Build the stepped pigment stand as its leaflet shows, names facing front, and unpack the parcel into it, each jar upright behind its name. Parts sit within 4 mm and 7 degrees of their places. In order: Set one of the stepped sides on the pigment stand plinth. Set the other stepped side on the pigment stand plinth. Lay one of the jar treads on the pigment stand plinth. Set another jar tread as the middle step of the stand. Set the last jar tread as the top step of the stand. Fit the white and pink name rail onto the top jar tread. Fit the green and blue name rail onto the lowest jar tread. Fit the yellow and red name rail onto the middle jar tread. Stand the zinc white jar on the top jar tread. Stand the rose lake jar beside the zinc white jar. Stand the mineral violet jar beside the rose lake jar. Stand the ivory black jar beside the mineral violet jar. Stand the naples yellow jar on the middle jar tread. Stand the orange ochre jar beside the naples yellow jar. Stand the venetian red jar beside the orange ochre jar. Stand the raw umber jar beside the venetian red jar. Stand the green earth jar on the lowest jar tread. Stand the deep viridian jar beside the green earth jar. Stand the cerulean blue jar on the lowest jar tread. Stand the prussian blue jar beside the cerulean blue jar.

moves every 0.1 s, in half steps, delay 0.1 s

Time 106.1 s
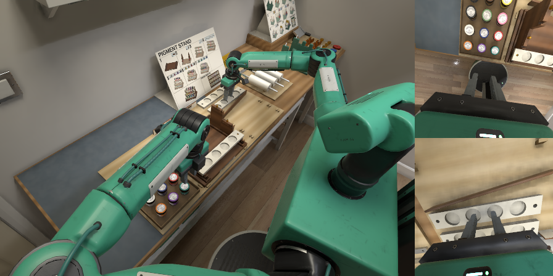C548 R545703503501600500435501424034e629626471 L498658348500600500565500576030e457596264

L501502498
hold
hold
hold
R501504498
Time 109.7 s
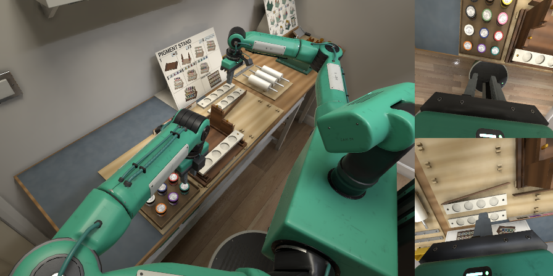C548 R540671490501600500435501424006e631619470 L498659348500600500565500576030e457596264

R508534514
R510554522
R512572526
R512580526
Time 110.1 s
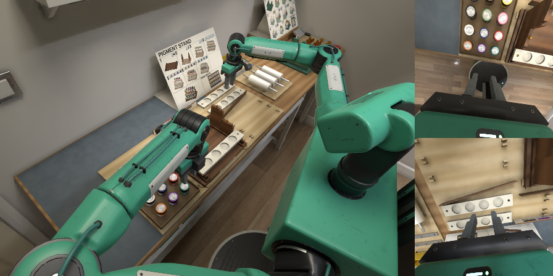C548 R542683495501600500435501424034e632623470 L498659348500600500565500576030e457596264

R510580525
R510574522
R508558514e492506502
R506540509e492502502
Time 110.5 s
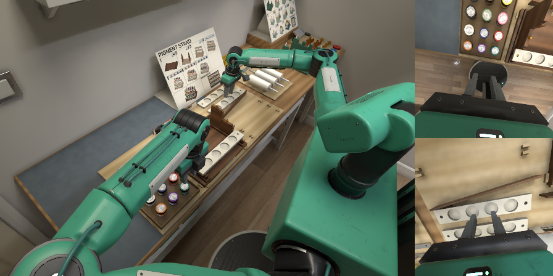C548 R544699500502600499435501424034e631626470 L498659348500600500565500576030e457596264

R502520504e494502501
R501510498
hold
hold
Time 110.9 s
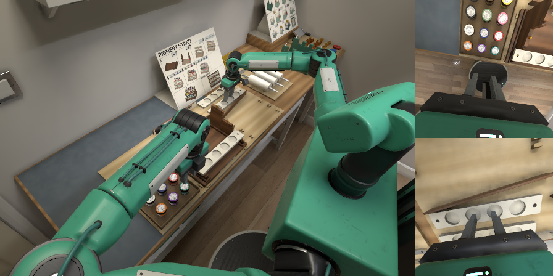C548 R545703500501600500435501424034e630626471 L498659348500600500565500576030e457596264

R501498498
hold
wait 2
R500504496
R500512496502498501500
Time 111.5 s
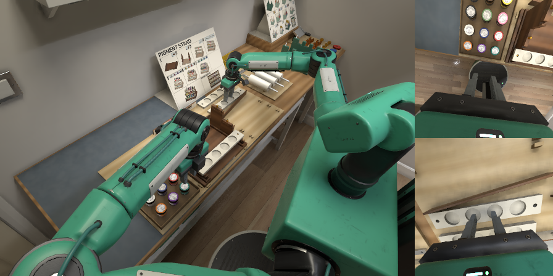C548 R545704500501600500435501424034e630627471 L498659348500600500565500576030e457596264

R501516498
R501518498
R501512498
R501506498
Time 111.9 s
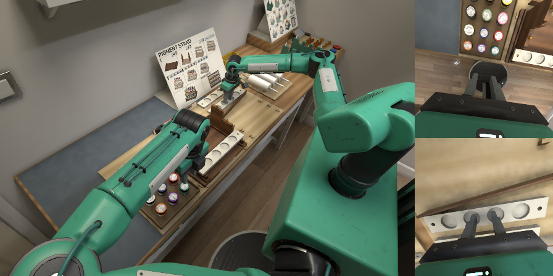C548 R545708500501600500435501424034e630627471 L498659348500600500565500576030e457596264

hold
hold
R501496498500500500466
hold
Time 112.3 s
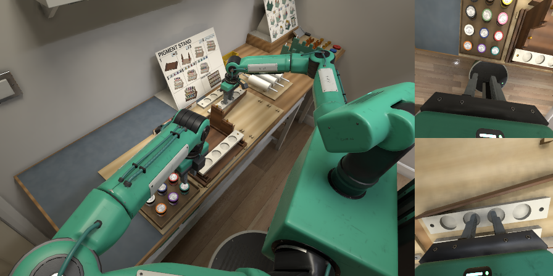C548 R545708501501600500435501424026e630628471 L498659348500600500565500576030e457596264

hold
hold
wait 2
R499480497
R499460497
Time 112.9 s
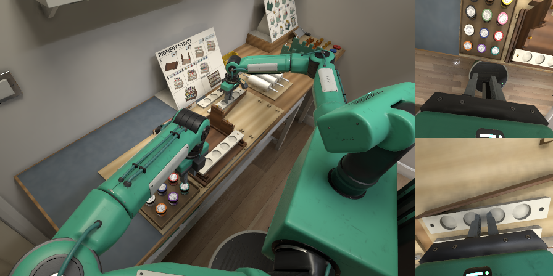C548 R545708501501600500435501424015e630627471 L498659348500600500565500576030e457596264

R502430497
R502408497
R500398493e502474497
R497398486
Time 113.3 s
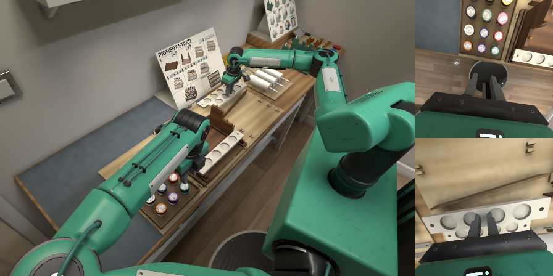C548 R545692500501600500435501424015e632624470 L498659348500600500565500576030e457596264

R490406463
R484418438
R475430422
R472440412
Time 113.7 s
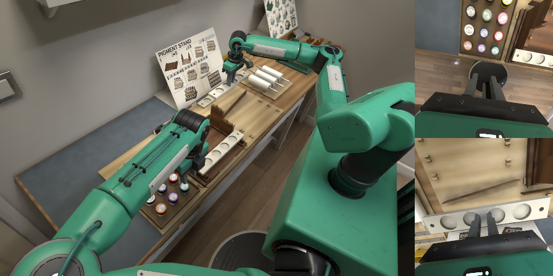C548 R541672491501600501435501424015e632620469 L498659348500600500565500576030e457596264

R470450407e477470500
R470456404
R469460401
R469466401
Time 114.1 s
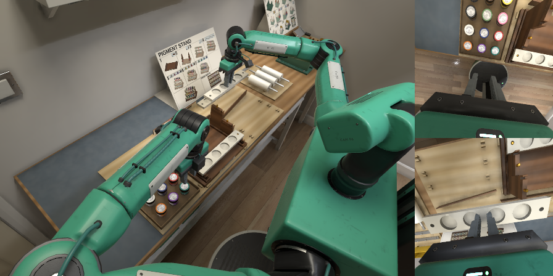C548 R536663474501600501435501424015e628615469 L498659348500600500565500576030e457596264

R468472399
R468478396e453464497
R468484396e447462495
R467490397e440466494
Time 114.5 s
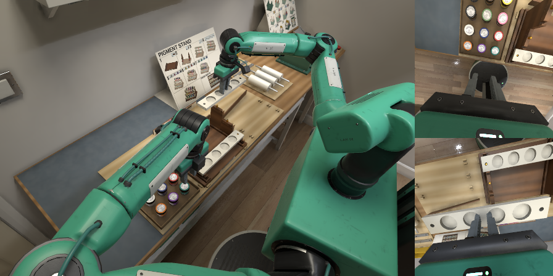C548 R528657449501600501435501424015e617607469 L498659348500600500565500576030e457596264

R467502397e434470493
R467514397e431472490
R468530403499502502500e429478489
R472546412
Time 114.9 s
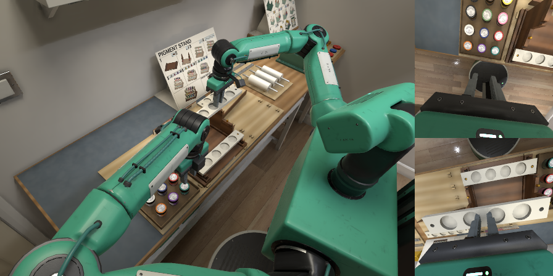C548 R521658427501600501435501424015e602600466 L498659348500600500565500576030e457596264

R480568436
R487584459
R495574481
R501554494
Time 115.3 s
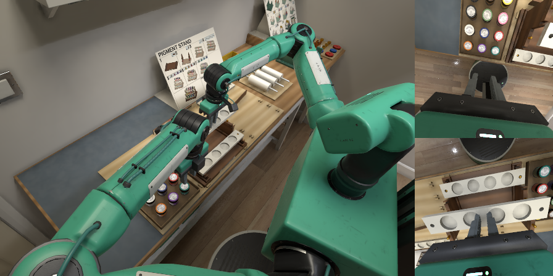C548 R517674415501600501435501424015e592604466 L498659348500600500565500576030e457596264

R501528498e493506500
R501512498e494500499
R501502498
R501500498
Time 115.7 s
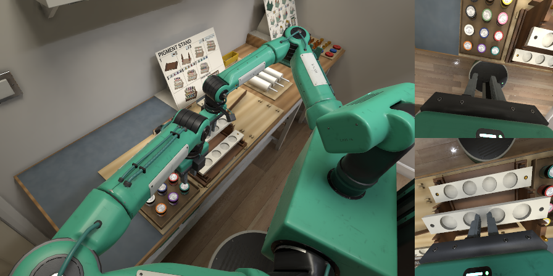C548 R517680415500600501435501424015e591605466 L498659348500600500565500576030e457596264

R501500498
hold
hold
hold
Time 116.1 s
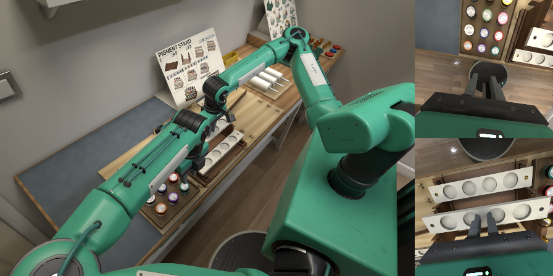C548 R517681415500600500435501424015e591605466 L498659348500600500565500576030e457596264

R501500498
R501502498
R501504498
R501504498
R501506498
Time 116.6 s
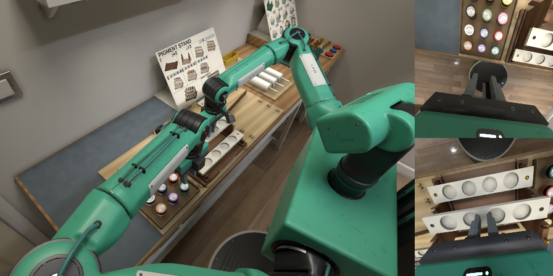C548 R517682415500600500435501424015e591606467 L498659348500600500565500576030e457596264

R501508498
hold
hold
R502498497
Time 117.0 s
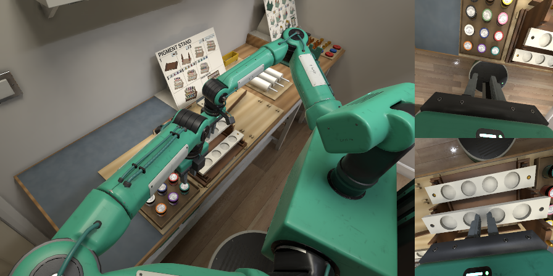C548 R517683415500600501435501424015e591607467 L498659348500600500565500576030e457596264

hold
hold
R501502498
R501506498
R501506498
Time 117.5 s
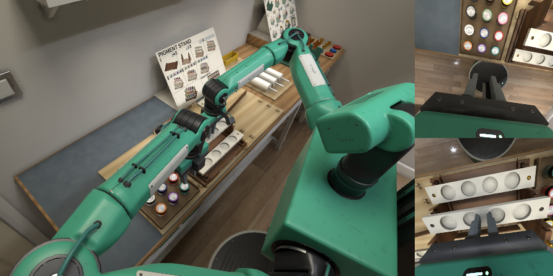C548 R517684415500600501435501424015e590607467 L498659348500600500565500576030e457596264

R501504498500498500515
hold
R501500498500500500500
R501500498
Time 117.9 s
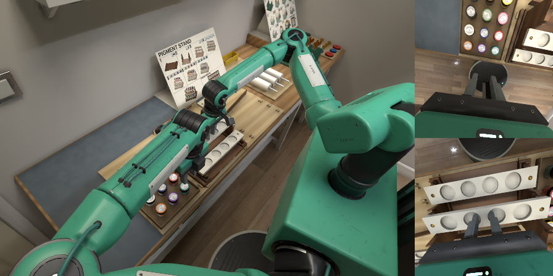C548 R517685415500600500435501424030e590607467 L498659348500600500565500576030e457596264

hold
hold
R501484498
R502464501
R504440517
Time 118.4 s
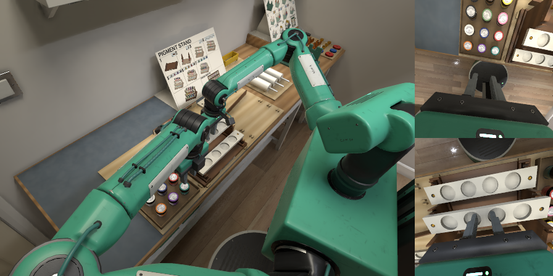C548 R517682415501600500435501424030e591606467 L498659348500600500565500576030e457596264

R508426537500500500504
R512434564e550488503
R514452584
R516472597
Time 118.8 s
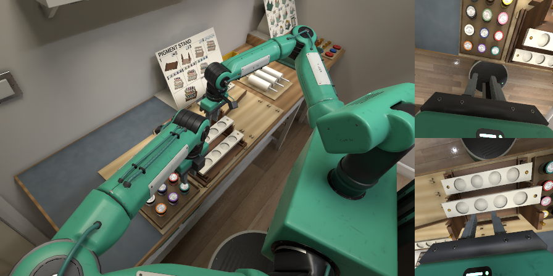C548 R518670423501600500435500424034e599604467 L498659348500600500565500576030e457596264

R517486602
R517498602
R515506601e535518505
R517512599
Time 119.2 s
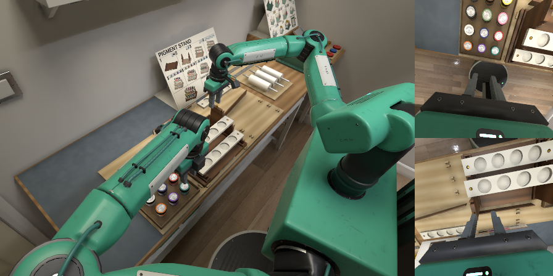C548 R522667448501600499435500424034e613610470 L498659348500600500565500576030e457596264

R515516598
R517522599
R515526598
R514530595e503512502
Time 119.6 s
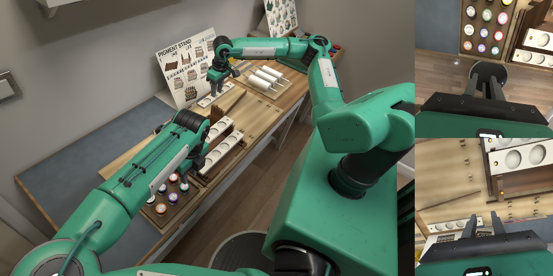C548 R525671471501600499435500424034e618615471 L498659348500600500565500576030e457596264

R515534594
R515536594
R515542591
R512548587
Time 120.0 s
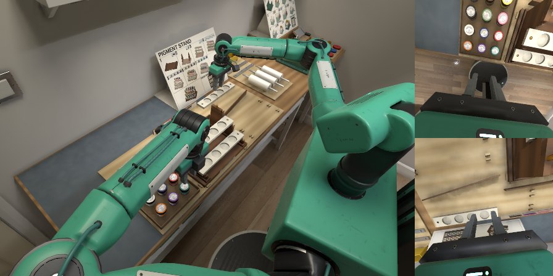C548 R528680493501600499435500424034e618618471 L498659348500600500565500576030e457596264

R513554583
R512562573e472514504
R508568559
R504560535
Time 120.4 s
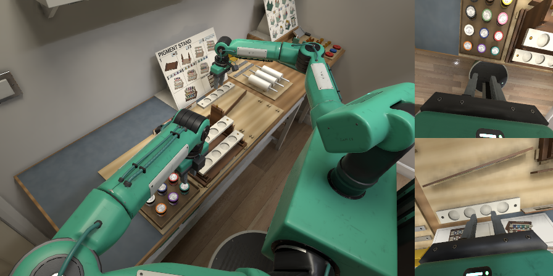C548 R531693511501600499435500424034e614622472 L498659348500600500565500576030e457596264

R502546513
R500526500
R499512497
R498502496
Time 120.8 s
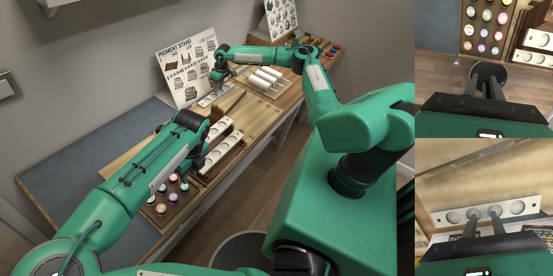C548 R531703514501600500435500424034e612625472 L498659348500600500565500576030e457596264

hold
R499498497
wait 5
R500496496
hold
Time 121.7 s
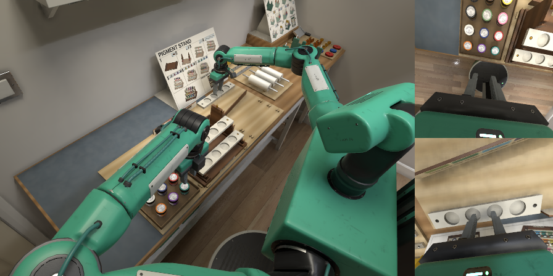C548 R531703514501600500435500424034e612625472 L498659348500600500565500576030e457596264

hold
hold
R502504497
R502510497
R501516498
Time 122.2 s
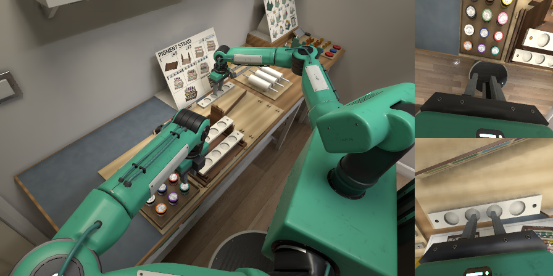C548 R531704514501600500435500424034e612625472 L498659348500600500565500576030e457596264

R501518498
R501512498
R501504498
hold
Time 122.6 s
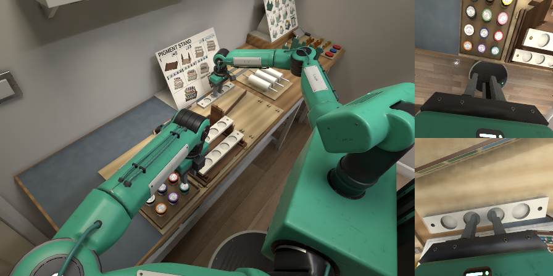C548 R531708514501600500435500424034e611627473 L498659348500600500565500576030e457596264

hold
R500498496500500500466
hold
R501498498
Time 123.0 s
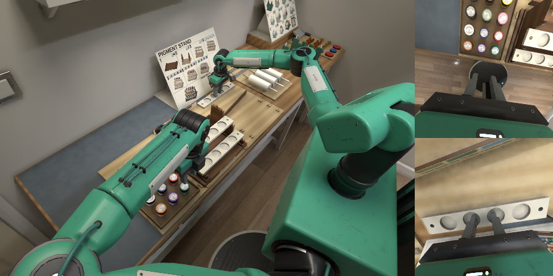C548 R531708514501600500435500424015e611627473 L498659348500600500565500576030e457596264

hold
hold
hold
R501482498
R500462496
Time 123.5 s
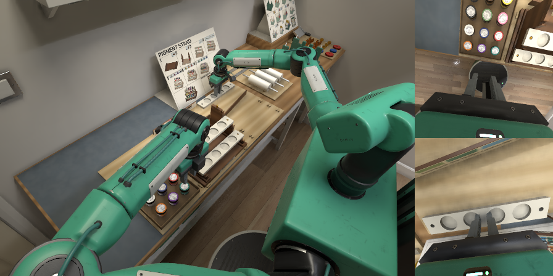C548 R531707514501600500435500424015e611626473 L498659348500600500565500576030e457596264

R497434486
R493412472
R487410452e508466495
R481418435
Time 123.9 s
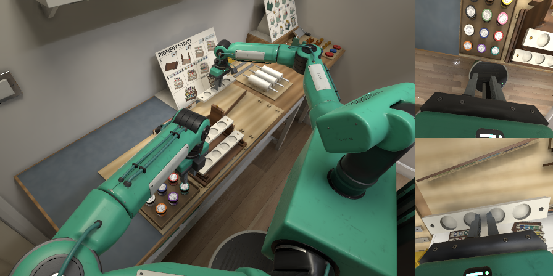C548 R530693510500600500435500424015e614623472 L498659348500600500565500576030e457596264

R477428423
R475440414
R474450409
R471456405
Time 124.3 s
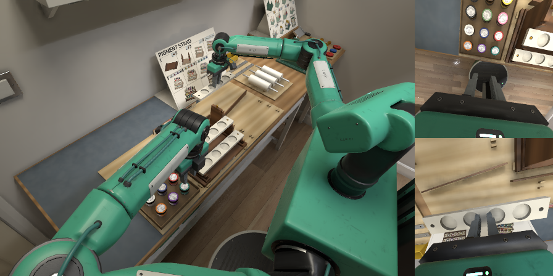C548 R524677491501600500435501424015e615616471 L498659348500600500565500576030e457596264

R472462403e477474495
R472464401
R471470398
R472474401
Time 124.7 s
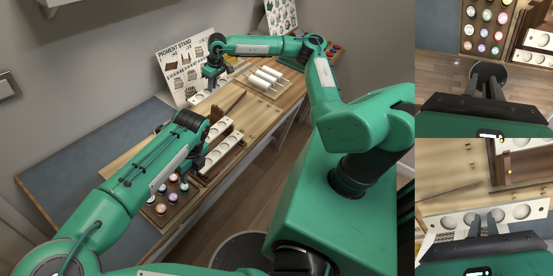C548 R518671472501600500435501424015e612612470 L498659348500600500565500576030e457596264

R470478400
R471482398e450472490
R471486398e446470488
R471488398500500500500e443474486
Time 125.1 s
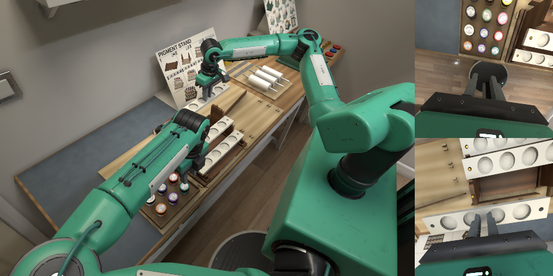C548 R511666447501600500435501424015e602606468 L498659348500600500565500576030e457596264

R470494400e441476485
R472498408
R479508426
R488514450
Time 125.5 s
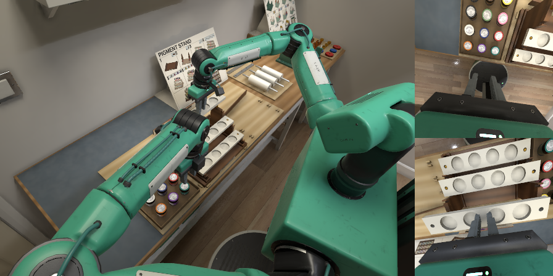C548 R505667428501600501435501424015e590601465 L498659348500600500565500576030e457596264

R494510475
R500506493
R503504499
hold
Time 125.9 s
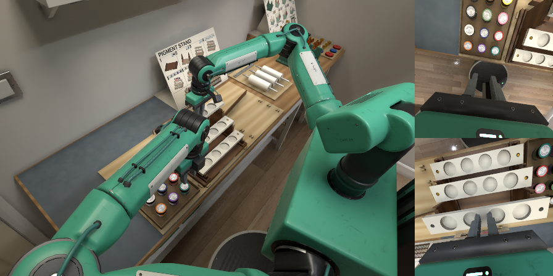C548 R504669425501600500435501424015e588602464 L498659348500600500565500576030e457596264

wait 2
R501500498
R501502498
R501504498
R501506498
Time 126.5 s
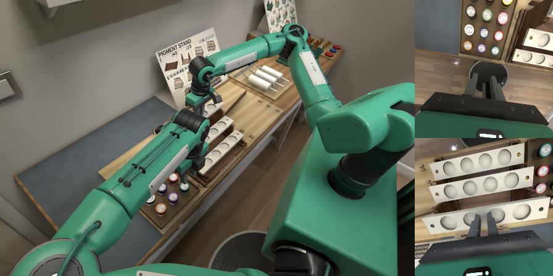C548 R504670425501600500435501424015e587602465 L498659348500600500565500576030e457596264

R501508498
R502508497
hold
hold
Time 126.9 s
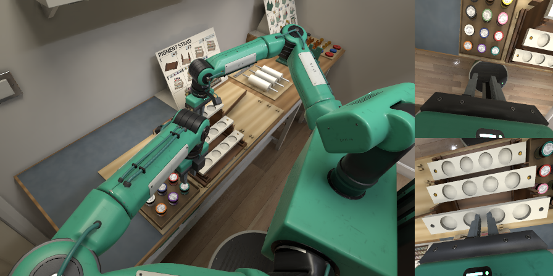C548 R504672425501600500435501424015e587603465 L498659348500600500565500576030e457596264

R501498498
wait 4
R503498499
hold
R501498498
hold
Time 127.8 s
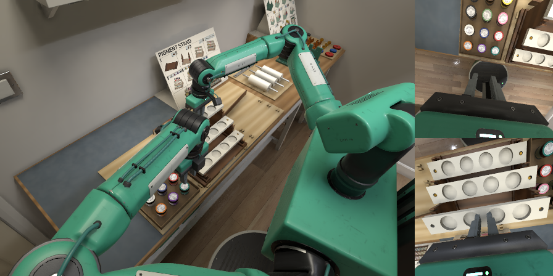C548 R505672425501600500435501424015e587603465 L498659348500600500565500576030e457596264

hold
R501502498
R501506498
R502506497
R502502497500500500515
